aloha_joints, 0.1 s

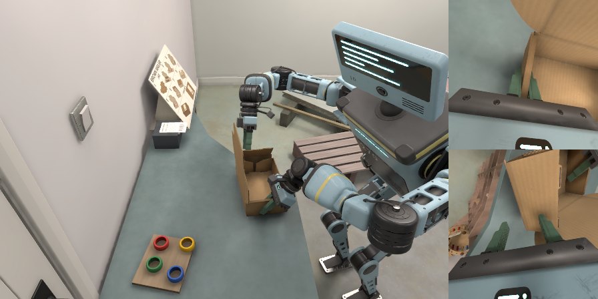R joints 117 63 -72 109 -80 72 -120, 535 -240 98, 23 47 -85, 18 84 51, 60. L joints 131 19 -103 107 -126 72 -93, 575 13 27, 61 -11 -79, -19 -98 0, 9. Torso joints 306. Base. Camera 906 652 864, -23 -74 -63, -95 31 -2
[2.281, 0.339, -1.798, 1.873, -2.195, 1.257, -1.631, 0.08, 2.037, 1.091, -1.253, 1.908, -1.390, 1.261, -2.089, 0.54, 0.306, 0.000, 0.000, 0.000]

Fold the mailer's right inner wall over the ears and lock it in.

[2.268, 0.336, -1.809, 1.881, -2.236, 1.258, -1.595, 0.00, 2.072, 1.039, -1.262, 1.939, -1.489, 1.283, -2.098, 0.54, 0.306, 0.000, 0.000, 0.000]
